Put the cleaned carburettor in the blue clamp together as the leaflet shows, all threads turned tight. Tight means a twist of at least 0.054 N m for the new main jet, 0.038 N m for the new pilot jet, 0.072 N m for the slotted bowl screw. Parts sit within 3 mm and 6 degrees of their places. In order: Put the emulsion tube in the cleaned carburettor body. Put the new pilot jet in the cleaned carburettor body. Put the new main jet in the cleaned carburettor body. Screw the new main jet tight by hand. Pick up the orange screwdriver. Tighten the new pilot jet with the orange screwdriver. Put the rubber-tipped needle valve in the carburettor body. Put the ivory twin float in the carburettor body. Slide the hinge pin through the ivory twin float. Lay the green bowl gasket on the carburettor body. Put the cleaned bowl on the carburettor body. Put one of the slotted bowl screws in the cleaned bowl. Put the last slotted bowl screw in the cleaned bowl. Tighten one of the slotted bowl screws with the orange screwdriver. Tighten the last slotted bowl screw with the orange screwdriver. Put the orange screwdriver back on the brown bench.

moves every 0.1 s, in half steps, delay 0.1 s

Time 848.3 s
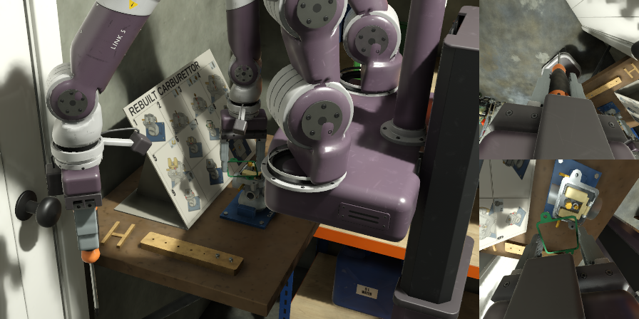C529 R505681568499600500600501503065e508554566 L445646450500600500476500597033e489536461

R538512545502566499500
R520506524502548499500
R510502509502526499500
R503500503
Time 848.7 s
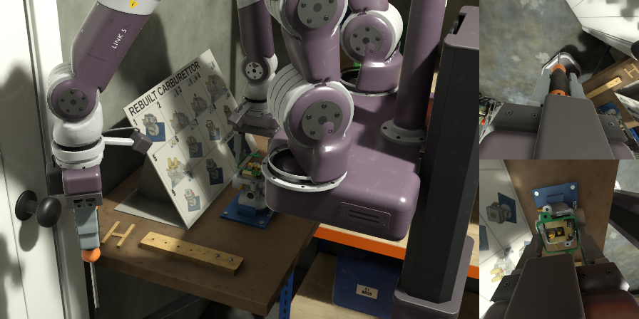C529 R512683577500600500591500460065e511556577 L445646450500600500476500597033e489536461

Re566504476
Re566504476
Re566504476
Re566504476
hold
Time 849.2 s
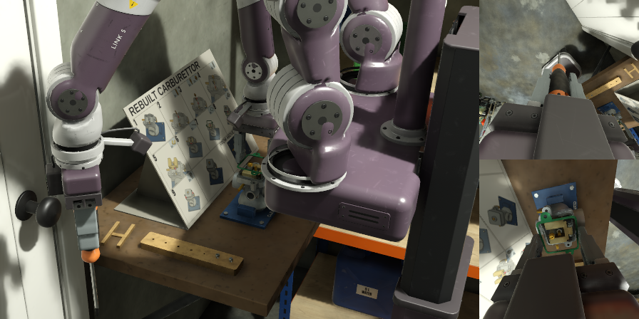C529 R511683577500600500591500459065e511556577 L445646450500600500476500597033e489536461

hold
R505506502500500504500
R505512502497500508500
R505514502494500511500e508516520 Le500498500
R504514500494498513500
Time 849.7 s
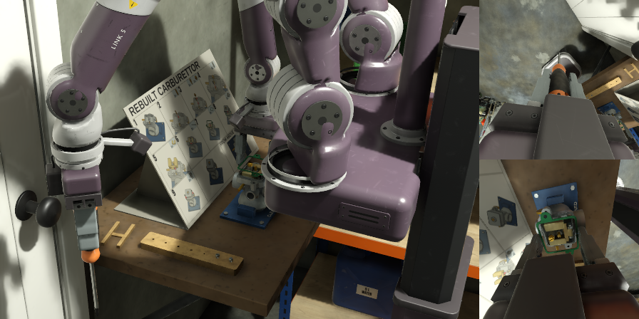C529 R512685577496600499591503460065e512559580 L445646450500600500476500597033e489536461

R504510500
R504506500
R502504499
R502504499
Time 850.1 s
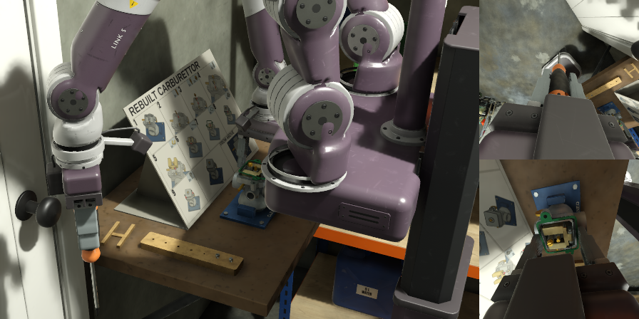C529 R512687578492600497592507460065e512561582 L445646450500600500476500597033e489536461

hold
hold
R500498500
R497498499
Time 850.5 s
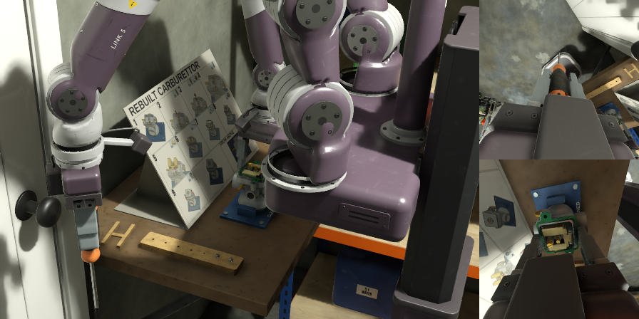C529 R512688577492600497592507460065e512562582 L445646450500600500476500597033e489536461

R497500499
R499500498
R500500500502500495500
R502502499504500490500
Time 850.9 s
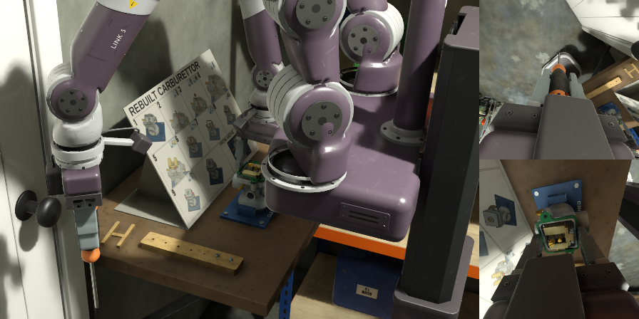C529 R511688577492600498592506460065e511562581 L445646450500600500476500597033e489536461

R503504501504500490500
R503502501504500490500
R502502499
R504502500
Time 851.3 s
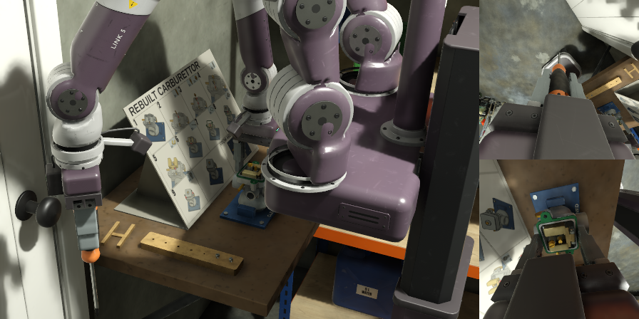C529 R511689577500600501592500460065e510562578 L445646450500600500476500597033e489536461

hold
R504500500
hold
hold
R504500499500500500511
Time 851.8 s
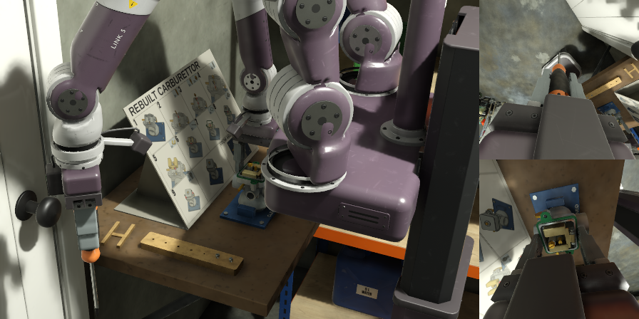C529 R511689577500600501592500460065e509563578 L445646450500600500476500597033e489536461

hold
hold
hold
hold
hold
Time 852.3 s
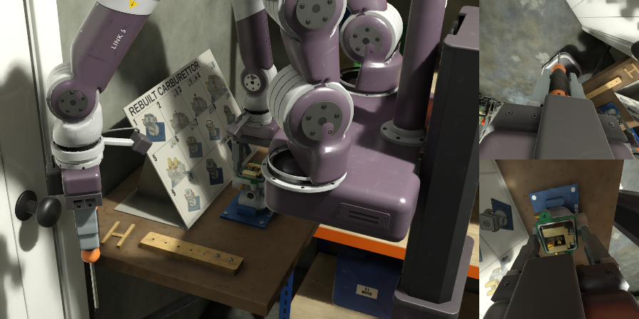C529 R511689577500600501592500460076e509563577 L445646450500600500476500597033e489536461

R503478501
R503458501
R503452501
R501456502
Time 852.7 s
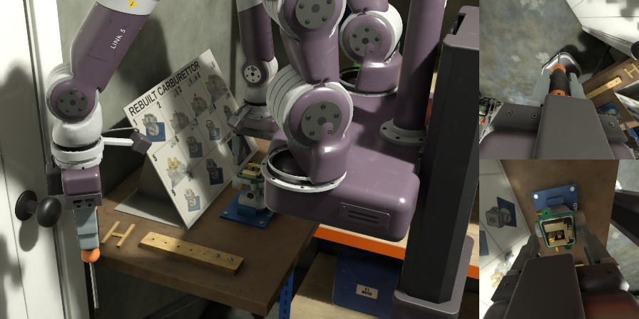C529 R512683577500600501592500460076e512558577 L445646450500600500476500597033e489536461

R500474500
R502492499
hold
hold
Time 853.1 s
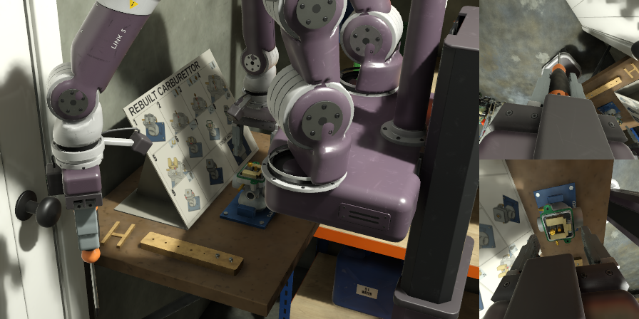C529 R512679577500600501592500460076e515552575 L445646450500600500476500597033e489536461

R503498501
R503488501e500490500 L503486501e502490499
R502472499e500474500 L503470501e503474501
R502460499e502462499 L504458499e503464501
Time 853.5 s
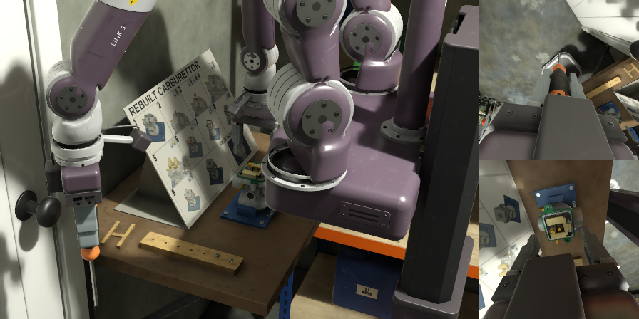C529 R511677577500600501592500460076e515551575 L445644450500600500476500597033e489535461

R503458501e502460499 L504458499e503462501
R503464501e500466500 L503464501e498464501
R503480501e496480501 L503478501e496476500
hold
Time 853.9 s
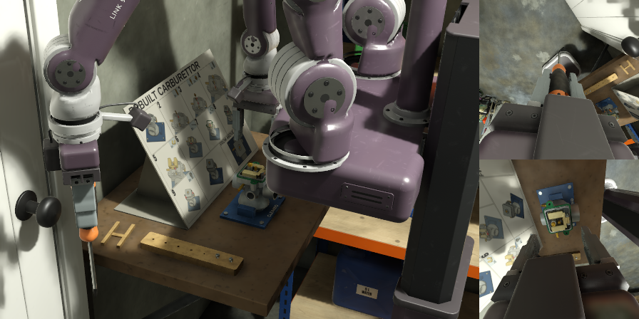C529 R511668577500600501592500460076e515542575 L445636450500600500476500597033e489526461

R502498499
hold
hold
R505500502500502500511
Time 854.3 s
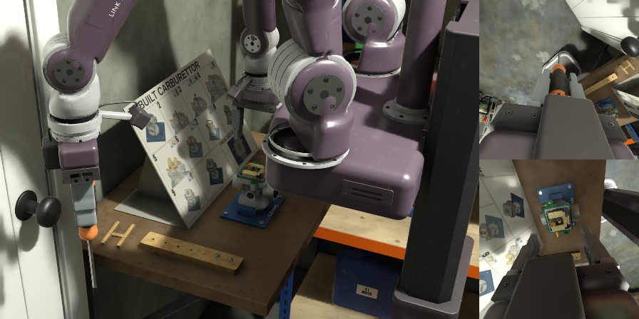C529 R511668577500600501592500460076e515542575 L445636450500600500476500597033e489526461

R512510514500510500500
R523522530500518500500
R535536549500530500500
R544546562500540500500
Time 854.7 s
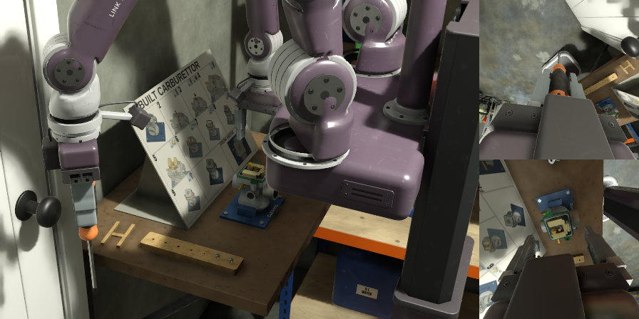C529 R515672582501600500587500451087e515545579 L445636450500600500476500597033e489526461

R551552568501544502500
R551552568501544502500
R548550567500542500500
R548552567502542499500
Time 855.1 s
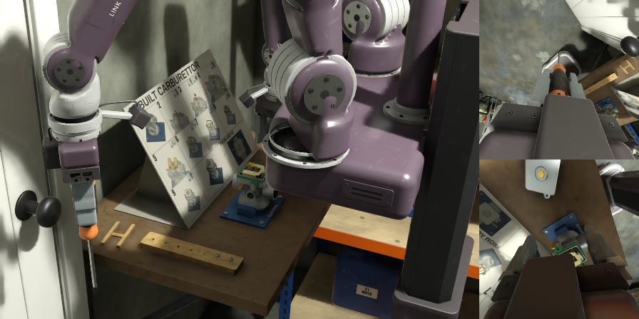C529 R526685599500600499563499423087e524559602 L445636450500600500476500597033e489526461

R548550565503540501500
R547550563503538501500
R539540553502530499500
R526528539502520499500
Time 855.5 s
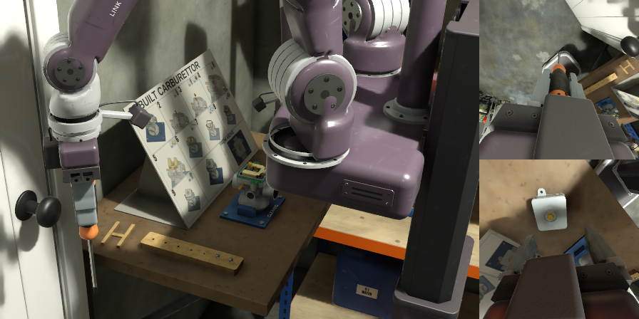C529 R535695611499600499542499409087e533568613 L445636450500600500476500597033e489526461

R515512520502510499500
R504502505
hold
hold
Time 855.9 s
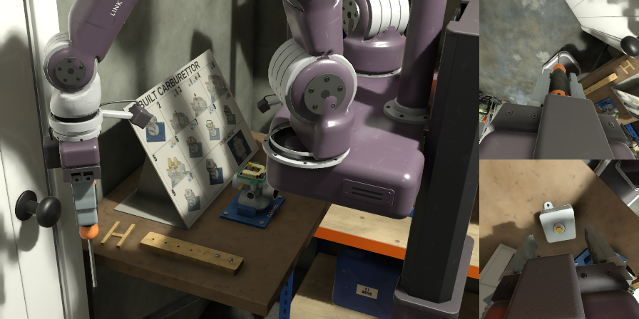C529 R538698615500600499536500407087e537572617 L445636450500600500476500597033e489526461

R502498499
hold
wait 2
R499498498
hold
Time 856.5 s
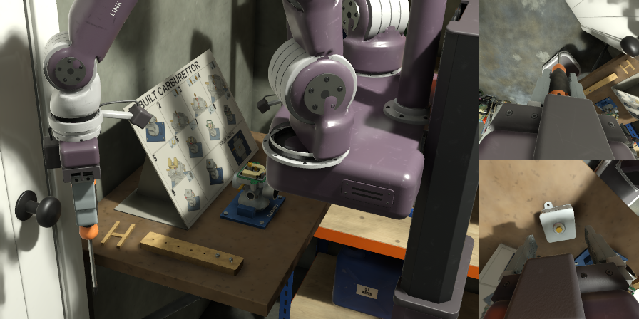C529 R538698615500600500536500407087e537571617 L445636450500600500476500597033e489526461

hold
hold
R504506500
R506516500500500500496
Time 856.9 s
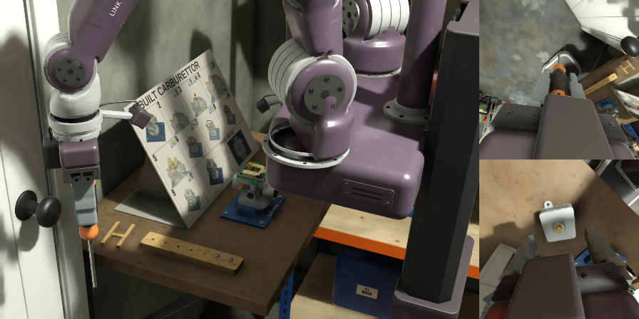C529 R538698615500600500536500407087e537572617 L445636450500600500476500597033e489526461

R508524499
R509528501502500499496
R506526500
R504524499501500502496
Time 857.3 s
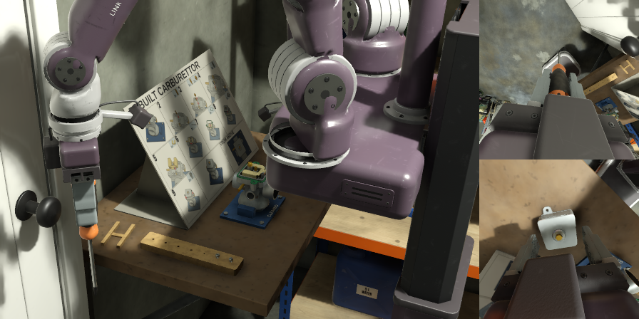C529 R539704616500600500536500407079e537577618 L445636450500600500476500597033e489526461

R502522499
R502520499500500500497
R502516499
R501512497
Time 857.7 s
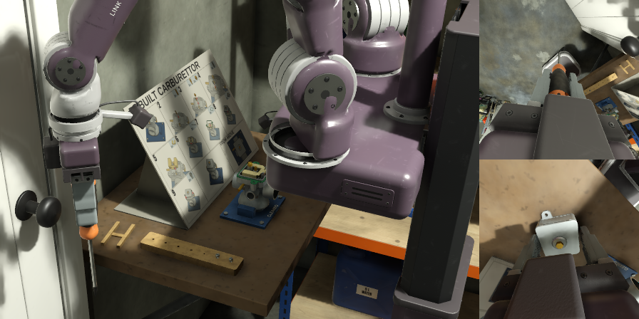C529 R539709616500600500536500407072e538582619 L445636450500600500476500597033e489526461

R502506499
hold
hold
R501498497500500500496
hold
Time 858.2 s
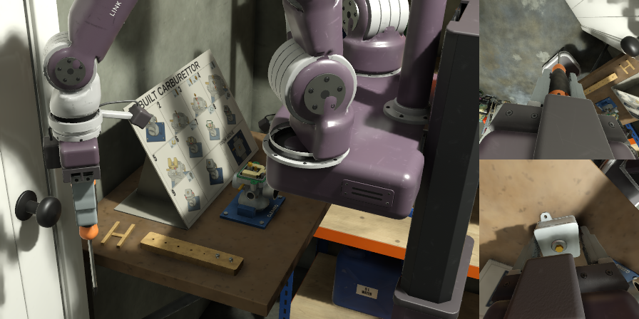C529 R539710616500600500536500407072e538584619 L445636450500600500476500597033e489526461

R502498499500500500496
hold
R500498500500500500496
hold
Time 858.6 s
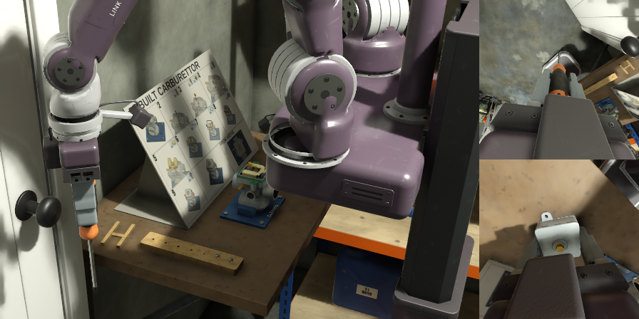C529 R539710615500600500536500407065e538584619 L445636450500600500476500597033e489526461

hold
hold
R502486499
R501472497500498500500
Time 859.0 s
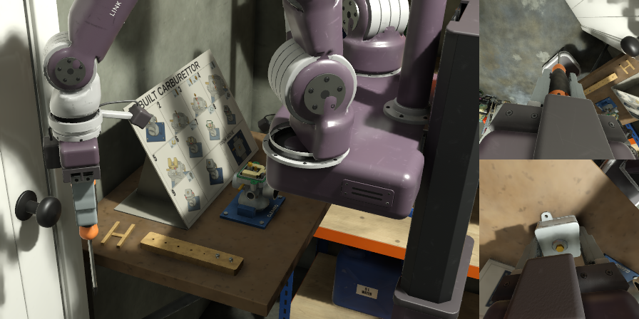C529 R539710615500600500536500407065e537584619 L445636450500600500476500597033e489526461

R495452487500494500500
R487432477500488500500
R477418468500480500500
R471412460500476500500
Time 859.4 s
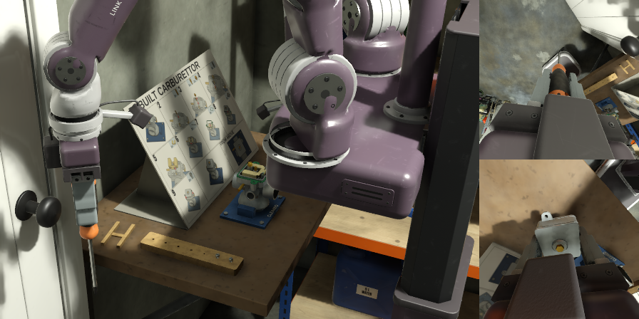C529 R537698612500600500542500409065e536574616 L445636451500600500476500597033e489526461

R469416454498472501500
R465420451498468501500
R458434444498462501500
R449452432498454501500
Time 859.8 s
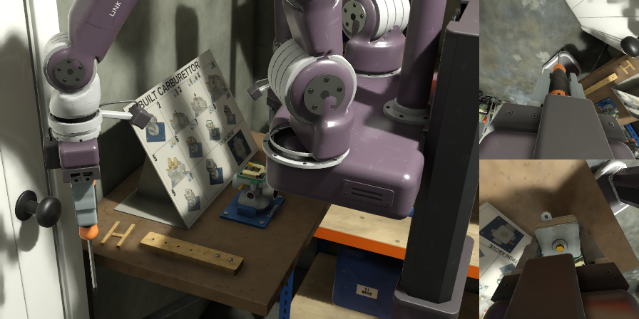C529 R527678600500600501565500424065e527552600 L445636450500600500476500597033e489526461

R446478425498448501500
R446498425498446501500
R456510438498456501500
R470514458498470501500
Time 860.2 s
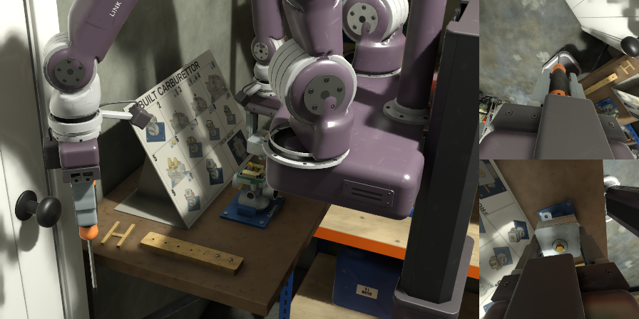C529 R516676585501600501587500450065e517550587 L445636450500600500476500597033e489526461

R485508478498484501500
hold
hold
hold
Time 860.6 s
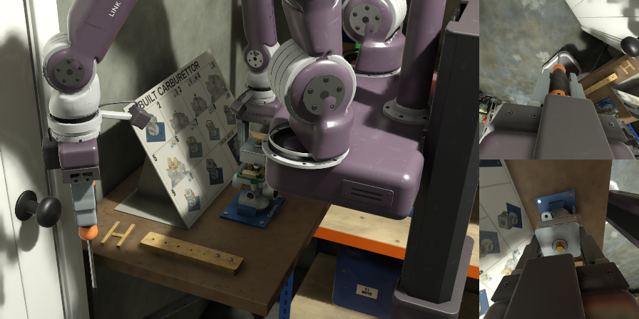C529 R513678581501600500591499459065e513551581 L445636450500600500476500597033e489526461

hold
hold
R497506493503498497500
R493514488503498492500
R490516485504500490500
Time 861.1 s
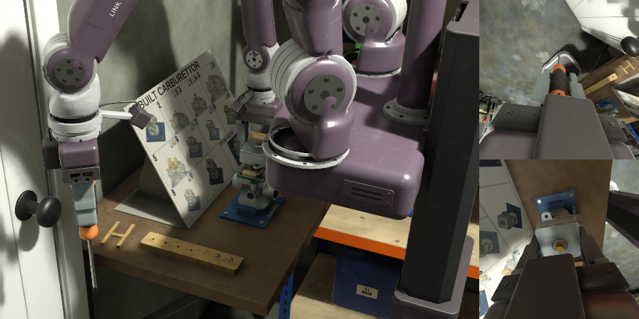C529 R513679580502600501592499460065e511552580 L445636450500600500476500597033e489526461

R490514485503500490500
R494512491502500495500
R502512499
R504510500
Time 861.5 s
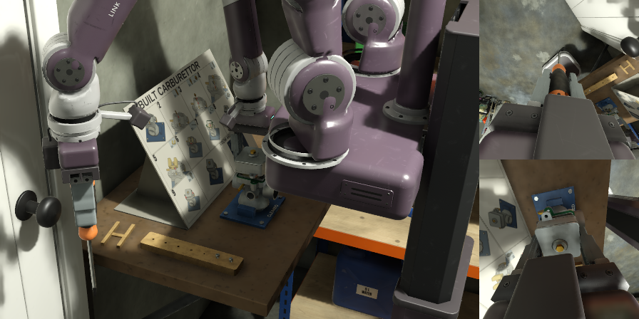C529 R510683577509600503591493460065e502557577 L445636450500600500476500597033e489526461

R503508501
R503506501
R502504499
R502502499
